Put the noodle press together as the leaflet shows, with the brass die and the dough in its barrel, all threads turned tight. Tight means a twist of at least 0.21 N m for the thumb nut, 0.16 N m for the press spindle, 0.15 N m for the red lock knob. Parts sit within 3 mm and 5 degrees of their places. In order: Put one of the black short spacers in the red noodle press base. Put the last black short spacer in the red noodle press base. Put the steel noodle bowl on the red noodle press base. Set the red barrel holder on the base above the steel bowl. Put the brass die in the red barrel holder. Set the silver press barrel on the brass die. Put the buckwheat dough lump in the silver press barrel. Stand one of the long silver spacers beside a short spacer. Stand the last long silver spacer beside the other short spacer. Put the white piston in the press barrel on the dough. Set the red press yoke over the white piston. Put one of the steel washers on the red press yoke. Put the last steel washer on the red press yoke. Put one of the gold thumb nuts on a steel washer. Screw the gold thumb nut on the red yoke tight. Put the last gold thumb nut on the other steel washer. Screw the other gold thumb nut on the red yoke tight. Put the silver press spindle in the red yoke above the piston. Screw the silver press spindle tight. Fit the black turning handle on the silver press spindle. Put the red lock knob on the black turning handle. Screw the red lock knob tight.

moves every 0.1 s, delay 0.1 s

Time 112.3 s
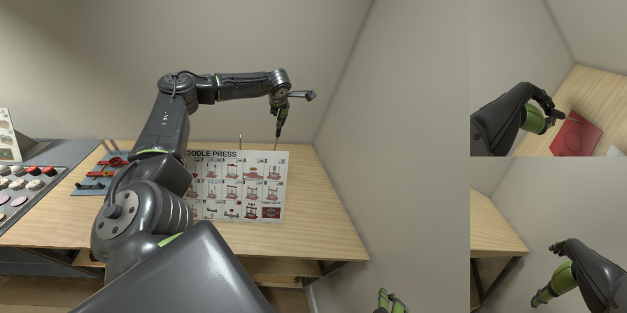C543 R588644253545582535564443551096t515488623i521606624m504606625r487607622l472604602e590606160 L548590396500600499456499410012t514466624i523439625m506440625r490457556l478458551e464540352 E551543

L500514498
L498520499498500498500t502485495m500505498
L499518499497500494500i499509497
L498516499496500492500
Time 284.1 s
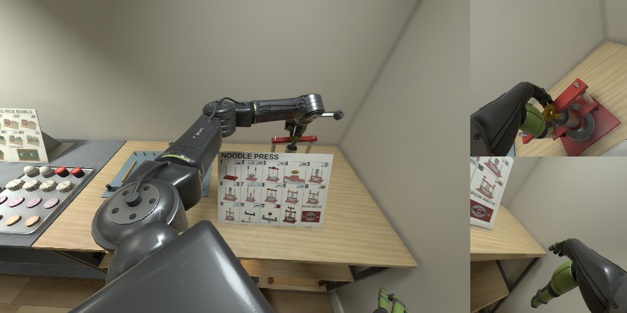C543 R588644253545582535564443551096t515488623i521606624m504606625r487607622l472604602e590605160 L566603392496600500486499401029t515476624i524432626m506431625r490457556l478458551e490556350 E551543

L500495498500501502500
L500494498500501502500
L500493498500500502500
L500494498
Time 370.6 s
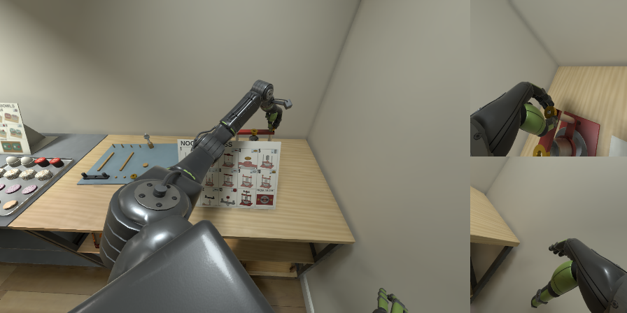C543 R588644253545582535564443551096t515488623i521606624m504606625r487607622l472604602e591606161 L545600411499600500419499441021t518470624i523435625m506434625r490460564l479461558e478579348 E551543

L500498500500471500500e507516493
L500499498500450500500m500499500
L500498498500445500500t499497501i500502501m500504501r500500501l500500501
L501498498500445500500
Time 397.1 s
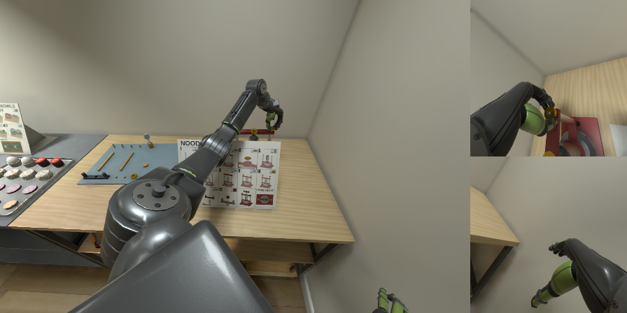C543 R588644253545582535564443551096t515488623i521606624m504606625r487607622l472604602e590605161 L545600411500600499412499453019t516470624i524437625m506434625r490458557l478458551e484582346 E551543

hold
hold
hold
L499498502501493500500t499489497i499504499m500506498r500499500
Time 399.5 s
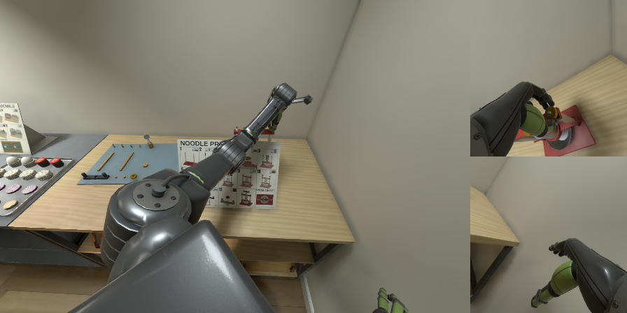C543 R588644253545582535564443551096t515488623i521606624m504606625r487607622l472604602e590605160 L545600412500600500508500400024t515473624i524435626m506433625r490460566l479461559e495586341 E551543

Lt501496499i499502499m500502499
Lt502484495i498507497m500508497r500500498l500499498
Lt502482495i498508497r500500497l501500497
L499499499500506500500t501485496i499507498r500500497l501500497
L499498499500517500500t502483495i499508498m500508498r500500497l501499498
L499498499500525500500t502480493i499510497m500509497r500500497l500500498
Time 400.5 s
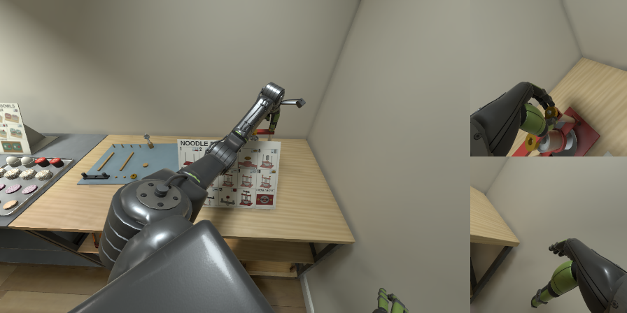C543 R588644253545582535564443551096t515488623i521606624m504606625r487607622l472604602e590605161 L545600412499600500456499410019t516470624i524437625m506435625r490459559l479460553e487588343 E551543

L499498500500527499500t501471488i498514495r500499498l500499498
L499498500500528499500m500513495r500499498
L499498500500528500500t500471488l500499499
L499498500500527500500
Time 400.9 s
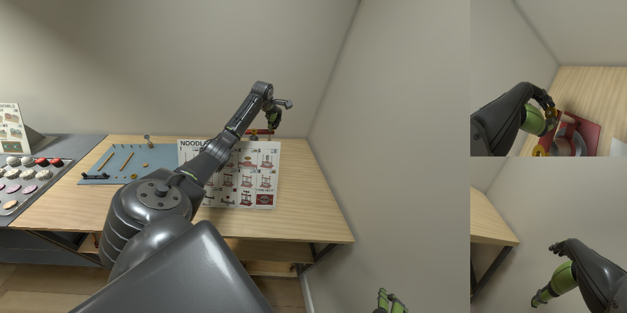C543 R588644253545582535564443551096t515488623i521606624m504606625r487607622l472604602e590605161 L545601412499600500426499433018t517470624i524438625m505435625r490458557l478459551e484585345 E551543

L499498500500527499500r499499499
L500498500500521499500
L500498500500510500500
L500498500500503500500
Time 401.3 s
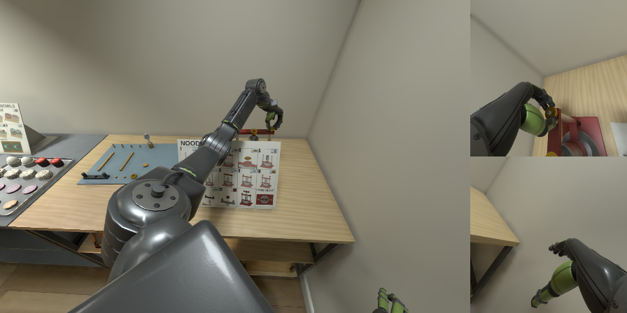C543 R588644253545582535564443551096t515488623i521606624m504606625r487607622l472604602e591605161 L545601412499600500408499461018t517470624i524438625m505436625r490458556l478458551e485580347 E551543

hold
hold
L500499499t499471488r500499500
hold
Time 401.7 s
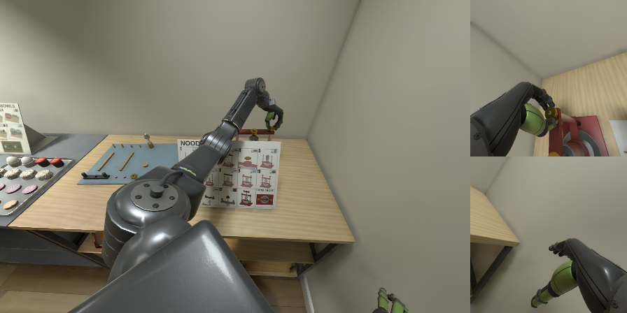C543 R588644253545582535564443551096t515488623i521606624m504606625r487607622l472604602e591605161 L545601412499600500407499463018t516470624i524438625m505435625r490457556l478458551e485580347 E551543

L500499499500500500500
hold
L500499500t499482494i498507498m500508497
L500498501500499500500t500497500i500501500m500502500
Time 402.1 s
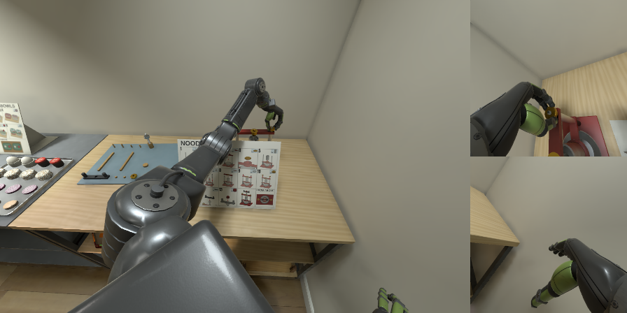C543 R588644253545582535564443551096t515488623i521606624m504606625r487607622l472604602e590605161 L545601412500600500407500463019t516471624i524438625m505435625r490457556l478458551e485580347 E551543

Lt500502500i500498500m500498500
Lt500503500i500496500m500496500
Lt499503500i500496500m500495500
Lt499502500i500497500m500498500
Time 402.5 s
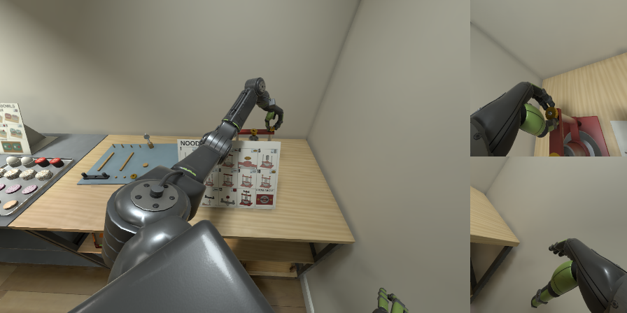C543 R588644253545582535564443551096t515488623i521606624m504606625r487607622l472604602e590605161 L545600412500600500407500462026t517474624i524435625m505432625r490457556l478458551e485580347 E551543

hold
Li500498500r500502502l500501502
L499498498500491500500r500502504l500501503
L499498498500471500500i500498500m501499500r500502507l501502506
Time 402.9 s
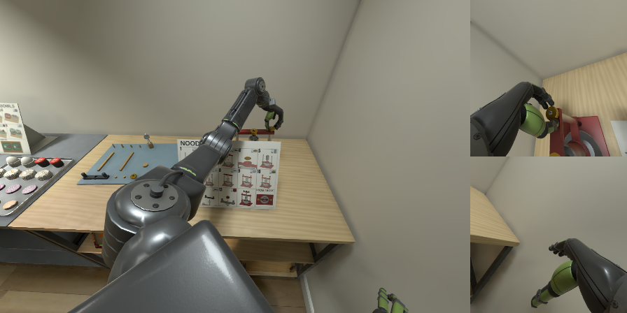C543 R588644253545582535564443551096t515488623i521606624m504606625r487607622l472604602e590605160 L545600412500600500410500457029t516476624i524432625m505431625r490459558l478459553e485581346 E551543

L500499498500455501500l501501504
L501499498500448500500t499500500r500500502l500500503
L501498499500445500500t499495500i499504500m500504500r500500504l500501503
L501498499500445500500
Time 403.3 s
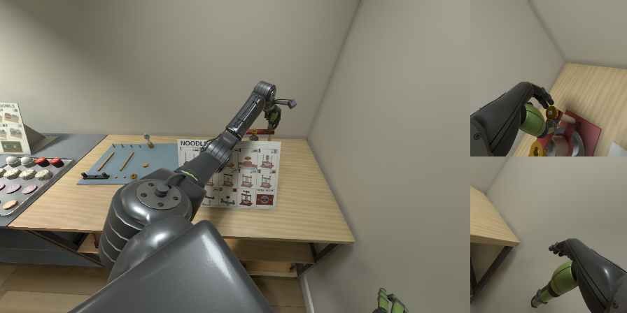C543 R588644253545582535564443551096t515488623i521606624m504606625r487607622l472604602e590605161 L545600412500600499472499404026t515474625i524433625m506432625r490460565l478461558e487587343 E551543

L501498499500458501500t500495500i500504500m500504500
L500498499500499501500t501497499i500499500m500500499
L499498499500538501500t502491498i500501500m500502499r500500498l501499499
L498498499500553500500t502485496i499504499m500505498r500500497l501499497
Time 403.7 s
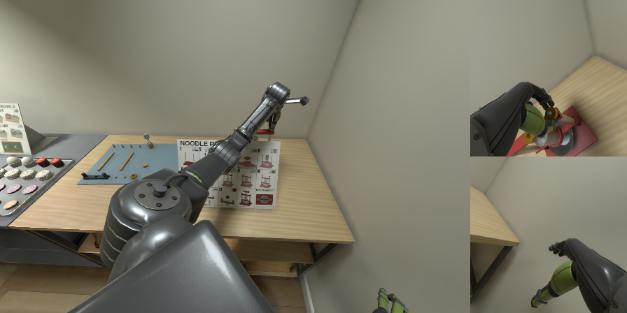C543 R588644253545582535564443551096t515488623i521606624m504606625r487607622l472604602e590605161 L545600412499600499470499405024t515472624i524434625m506434625r490459566l478461559e488587343 E551543

L498498500500555499500t500490498i499504499m500504499r500500498l501500499
L499498501500555499500t498500500i500500499m500501500r500500501l500501501
L499498501501544499500t497504500i500497500m500498500r500500502l500500502
L499498500501505499500t497505500i500496500m500496500r500500502l500500501
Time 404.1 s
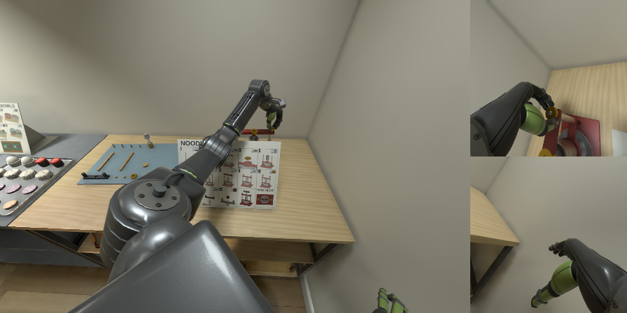C543 R588644253545582535564443551096t515488623i521606624m504606625r487607622l472604602e590605161 L545600412499600500413499451024t516474625i523434624m506434625r490460565l479461559e484582346 E551543

L500498499500468500500m500497500l500500501
L500499497500450500500m500499500
L501498497500446500500t500494500i500503501m500503501
L501498498500445500500i500503501
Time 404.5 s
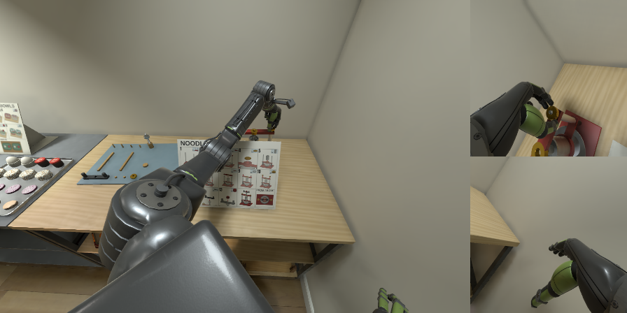C543 R588644253546582535564443551096t515488623i521606624m504606625r487607622l472604602e591605160 L545600412499600499458499409028t515475625i523432625m506432625r490460566l478461560e486587343 E551543

L501498499500452500500i500504501m500504501
L501498499501490500500t501496499i500500499m500500499r500500499
L500499499500532501500t502491497i500502498m500503498r500500498l501499498
L497499500500551501500t502485495i499505498m500506497r500500497
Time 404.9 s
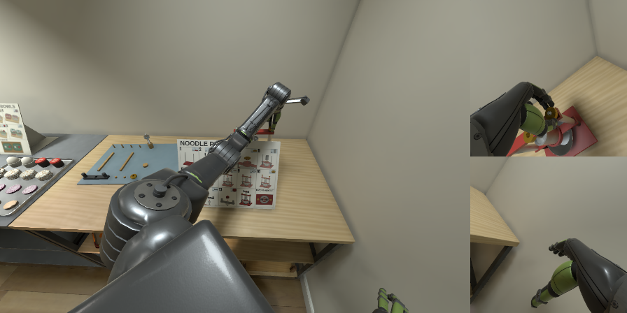C543 R588644253545582535564443551096t515488623i521606624m504606625r487607622l472604602e590605161 L545600412500600499474499404022t515472624i523435625m506434625r490460565l479461559e488587343 E551543

L497498500500555500500t500488497i500504499m500505498r500500498
L498498501500555499500t498497500i500500501m500501500r500500501l500501501
L499498502500549499500t497503501i500498501m500498501r500500502l500500502
L499498501500513499500t497505500i500495500m500495500l500500502
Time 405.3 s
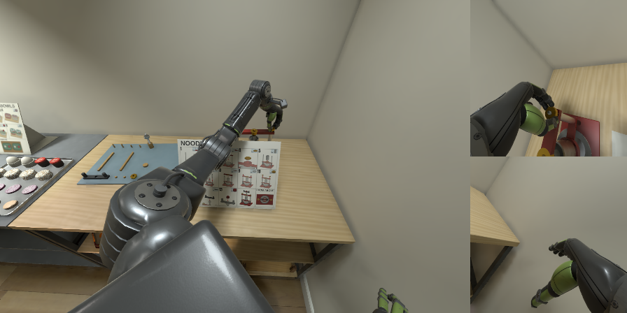C543 R588644253545582535564443551096t515488623i521606624m504606625r487607622l472604602e591605161 L545600412499600500413499450023t519472625i523435625m506434625r490460565l479461559e484582347 E551543

L499498500500473499500i500496500m500496500l500500501
L500499498500452500500i500498500
L501499498500447500500t499495500i500502501m500503501
L501498498500445500500i500504500m500504500
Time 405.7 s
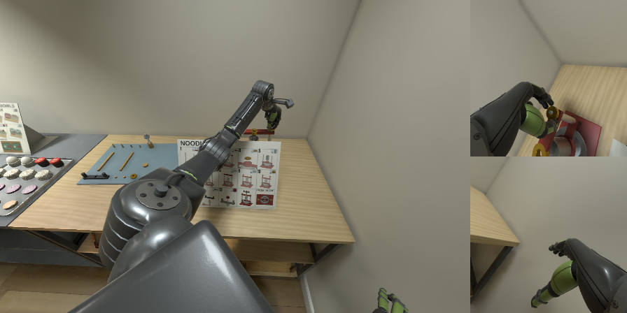C543 R588644253546582535564443551096t515488623i521606624m504606625r487607622l472604602e591605160 L545600412500600499464499407027t515474625i523433626m506432625r490460566l478461560e485587344 E551543

L501498498500447501500i500504500m500505500
L501498498501481501500t501496499i500501499m500501499
L501499499500526500500t503490498i500503499m500502499r500500498l500500498
L498499500500549500500t502486496i499505499m500505498r500500497l501500497
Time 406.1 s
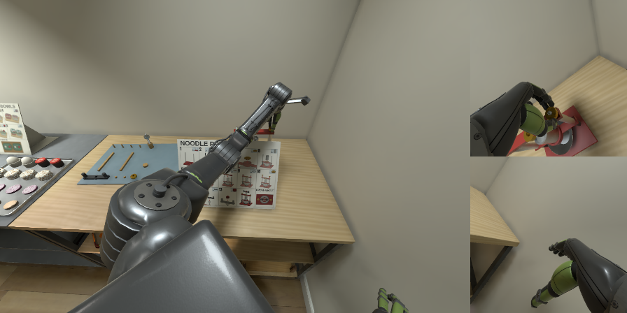C543 R588644253545582535564443551096t515488623i521606624m504606625r487607622l472604602e590605161 L545600412500600499468499405022t516472625i523436625m506434625r490460565l478461559e488587343 E551543

L497498500500554500500t500485496i499506499m500506498r500500497
L498498501500543500500t498484495i499506498r500500497l501499497
L499498501500529499500t496485496r500500497
L499498501501520499500t496485495r500500497l500500498
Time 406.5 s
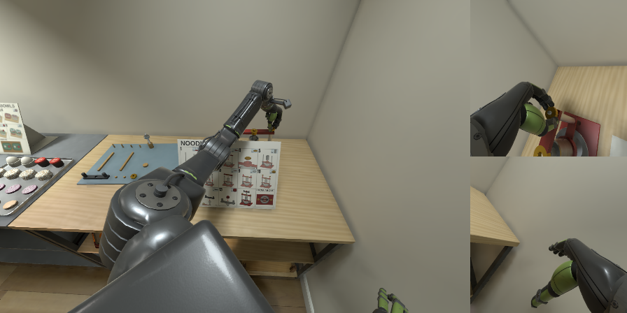C543 R588644253545582535564443551096t515488623i521606624m504606625r487607622l472604602e590605161 L545600412499600500422499437021t518472624i523436625m506435625r490460561l479460555e483584346 E551543

L499498501501515499500t495485495r500500497l500500498
L499498501500509500500
L499498501500504500500t494485495r500499497l500499498
hold
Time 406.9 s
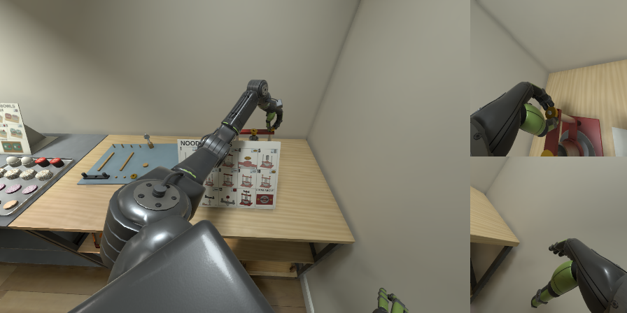C543 R588644253545582535564443551096t515488623i521606624m504606625r487607622l472604602e590605161 L545600412499600500416499446021t517472624i523436625m506435625r490460558l479460553e483583346 E551543

hold
L499499499500500500500t493485495r500499499l500499499
hold
hold
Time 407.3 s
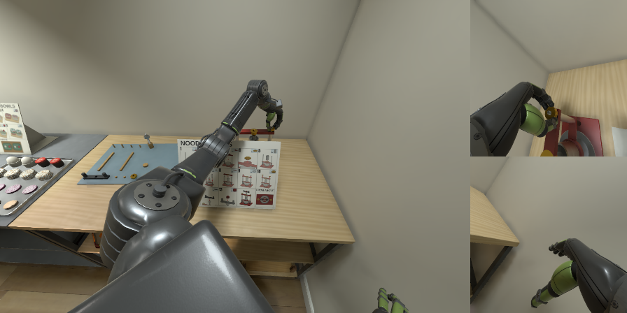C543 R588644253545582535564443551096t515488623i521606624m504606625r487607622l472604602e590605161 L545600411499600500416499446021t515472624i523436625m506435625r490458557l478458552e483583346 E551543

Li500505499r499499499l500500499
L499498501500499500500t496490497i500504499m500504498
L499498502500492500500t499497500i500501500m500501500r501500500l500500501
L499498502500484500500t500501500i499499500m500499500r501501501l500500501
L499499502500475500500t500503500i499496500m500496500
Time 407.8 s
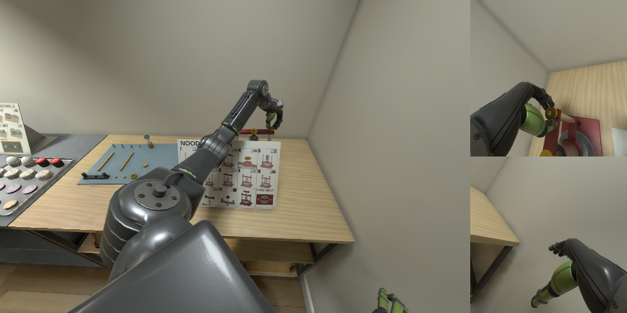C543 R588644253545582535564443551096t515488623i521606624m504606625r487607622l472604602e590605161 L545600412499600500421499439023t515473624i524436625m507434625r490458556l478458551e483584346 E551543

L499500500500468500500t499503499i500496500m500496500
L500500499500459500500
L500499498500451501500
L501498498500448501500t500501500i500499500m500499500r499500503l500500502
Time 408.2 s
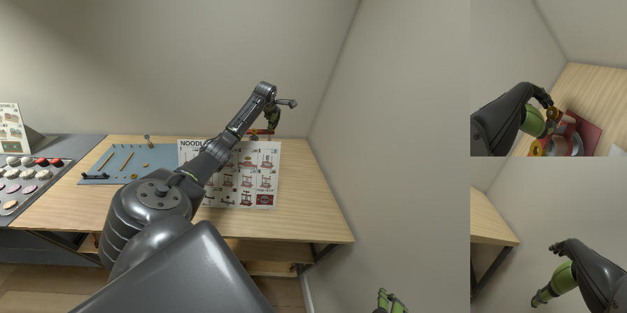C543 R588644253546582535564443551096t515488623i521606624m504606625r487607622l472604602e591605160 L545601412500600499464499407030t515476624i523432625m507430625r491459557l478458552e488587343 E551543

L501498498500453500500i500498500r499501504l501502505
L501499498500472500500
L500499499500490501500r500500502l500500503
Lt500500501r500500502l500500502
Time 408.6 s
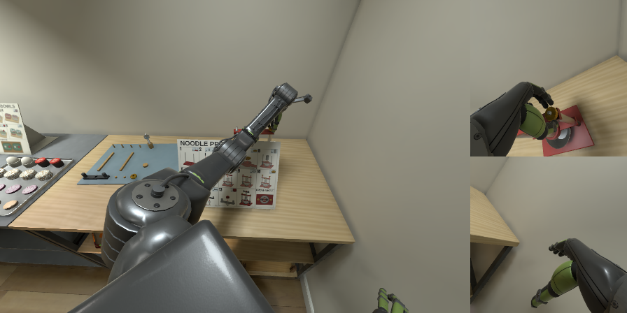C543 R588644253545582535564443551096t515488623i521606624m504606625r487607622l472604602e590605161 L545601412501600500517499402032t515477624i523430625m507430625r490459561l478460556e496584341 E551543

L498498499r500500502
L499498498r500500502
Lr500500502l501500501
L500499497r500500502
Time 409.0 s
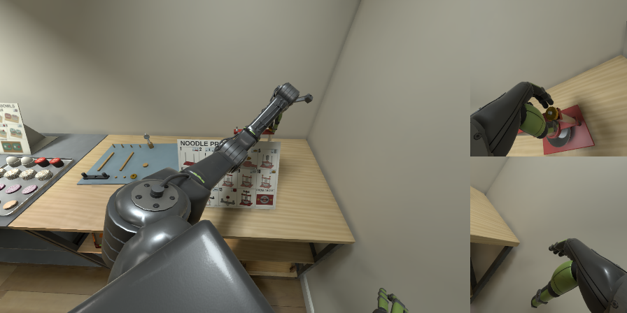C543 R588644253545582535564443551096t515488623i521606624m504606625r487607622l472604602e590605160 L545600412500600499518499402032t515477625i523430625m507430625r490459564l478460558e497584341 E551543

Lt500494500i500503501m500504501r500500503l501501502
Ll500501501
Lt500494499i500504500m500505500r500500501
Lt500495500i500506500m500506500
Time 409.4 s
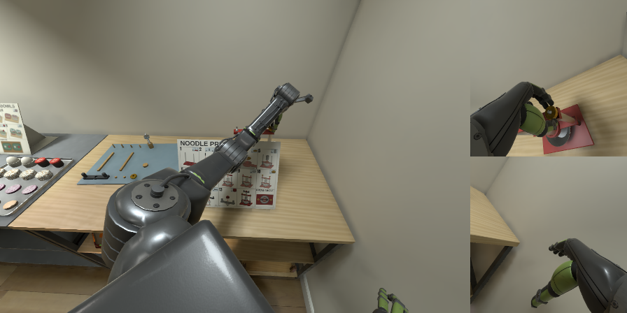C543 R588644253545582535564443551096t515488623i521606624m504606625r487607622l472604602e590605160 L545600412500600499518499402025t515472625i523432626m507433626r490460566l479461560e497584341 E551543

Lt500500499i500506500m500501500
Lt500499499i500501499m500502499
Lt501486496i499505498m499507497r500500498l501500499
Lt502475492i498510496m499512495r500500497l501500497
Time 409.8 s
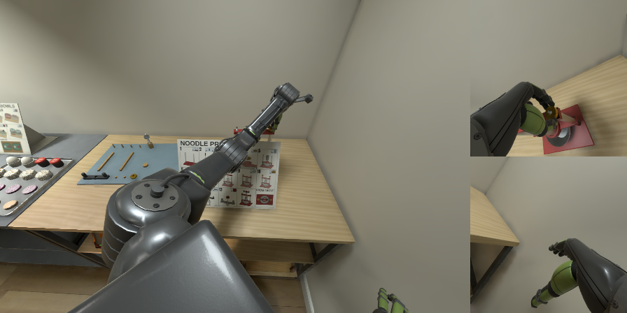C543 R588644253545582535564443551096t515488623i521606624m504606625r487607622l472604602e590605160 L545600412500600499518499402023t515472624i524435626m507434626r490460566l478461560e497584341 E551543

L499498498500503500500t502477493i499510497r500500497
L499498499500513500500r500500497l501500497
L499498499500523500500i499510497m500512495r500500497
L499498499500527499500t501478492r500500497l501499498
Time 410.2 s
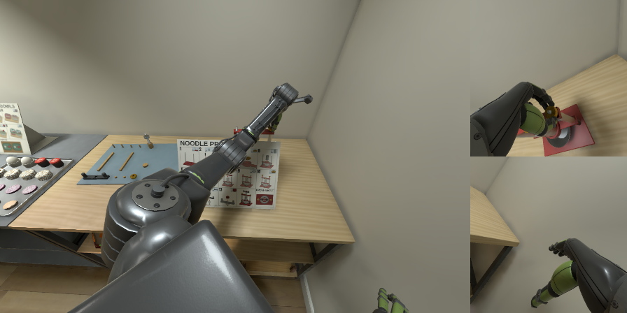C543 R588644253545582535564443551096t515488623i521606624m504606625r487607622l472604602e590605161 L545601412499600499505499400019t517470624i524436625m506435625r490460562l479461556e493586342 E551543

L499498499500528499500t499475491i498512496m500513495r500500497l500500498
L500498499500528499500t498472489i498514496m499513495l500500498
L500498499501526499500t497471488i498515495m499514494r500499497l500500498
L500498499501519500500l500499498
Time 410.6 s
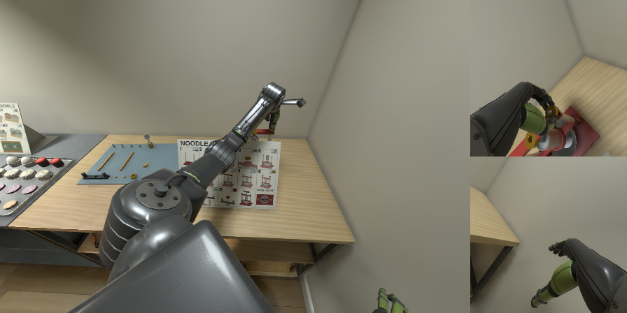C543 R588644253545582535564443551096t515488623i521606624m504606625r487607622l472604602e590605160 L545601412500600499464499407018t519470624i524436625m505436625r490460559l479461553e486588343 E551543

L500498499500512500500
L500497499500510499500t496471488r500499499l500499499
L500498499500510499500
L500498499500509500500
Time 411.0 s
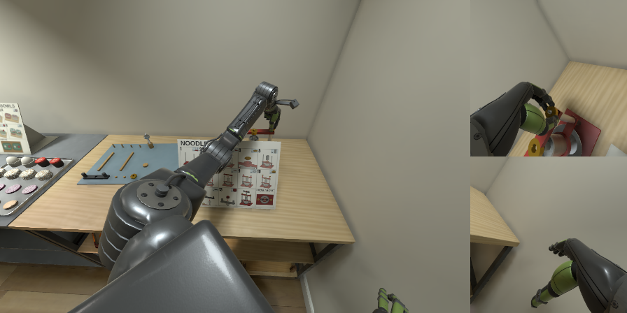C543 R588644253545582535564443551096t515488623i521606624m504606625r487607622l472604602e590605160 L545601412500600500447500416018t520469624i524436625m505437625r490459557l479459552e484587344 E551543

L500497499500509500500t494471488r499499499l500499499
L500498499500510500500
L500498499501510500500
L500497499501509500500
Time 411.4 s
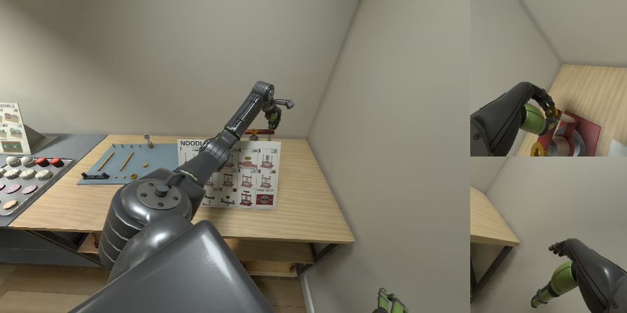C543 R588644253545582535564443551096t515488623i521606624m504606625r487607622l472604602e590605161 L545601412499600499435499424018t519470624i524436625m505437625r490458556l478458551e483586344 E551543

L500498499500509500500t492471487i498514495m501512494r500499500
L500499499500498500500
hold
hold
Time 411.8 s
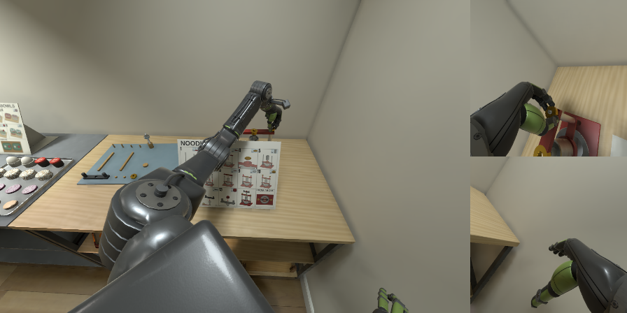C543 R588644253545582535564443551096t515488623i521606624m504606625r487607622l472604602e591605161 L545601412499600500433499426018t518470624i524437625m506436625r490457556l478458551e483586345 E551543

hold
Lt492471488m500512495
L500498499500502500500
L500498499500508500500
L500498499500510500500
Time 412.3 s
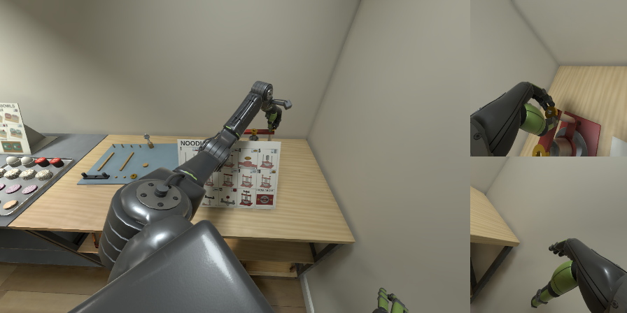C543 R588644253545582535564443551096t515488623i521606624m504606625r487607622l472604602e590605161 L545601412499600500430499429018t518470624i524437625m506436625r490457556l478458551e483586345 E551543

L499498499501506500500
hold
L500498499500501500500t491471488i497513496
hold
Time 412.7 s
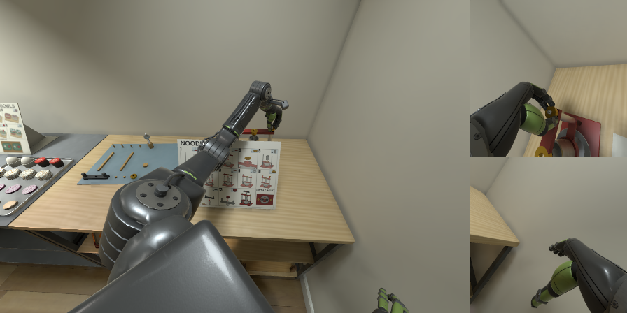C543 R588644253545582535564443551096t515488623i521606624m504606625r487607622l472604602e590605161 L545601412499600500427499432018t518470624i524437625m506436625r490457556l478458551e483585345 E551543

hold
Lt495482494i499508497m500508497
Lt499497499i500501499m500501499
Lt500502500i501498500m500498500
Lt499503500i500496500m500496500
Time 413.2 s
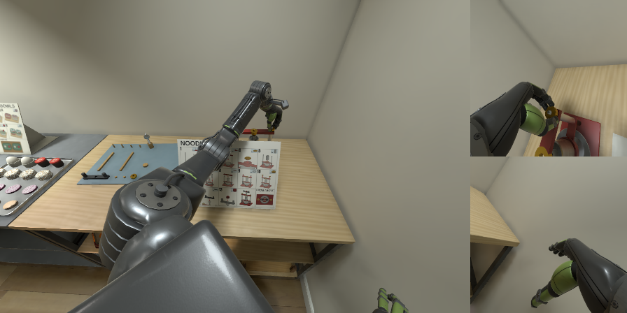C543 R588644253545582535564443551096t515488623i521606624m504606625r487607622l472604602e590605160 L545601412499600500426499432023t519472624i524435625m506434625r490457556l478458551e483585345 E551543

Lt498507500i500493500m500493500r500501501l500501501
Lt497506500i500495500r500500503
Lm500497500r500502506l500501504
Lt498501500r500501503
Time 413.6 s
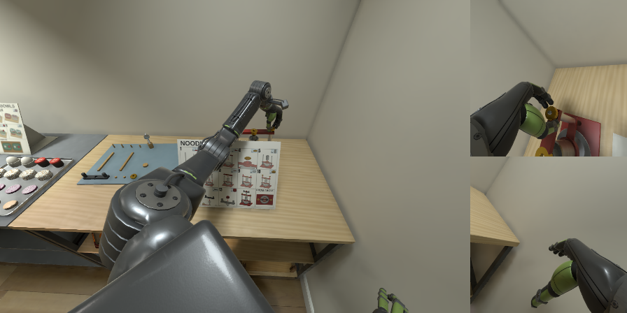C543 R588644253545582535564443551096t515488623i521606624m504606625r487607622l472604602e590605160 L545600412499600500426499433034t516478624i524429625m506428625r490458559l478460552e483585345 E551543

L499494499r500503504l501501506
L499483499r500502504l501500503
L494474500t500503500i500495500m500496500l500500503
L480473503500499500500l500500502
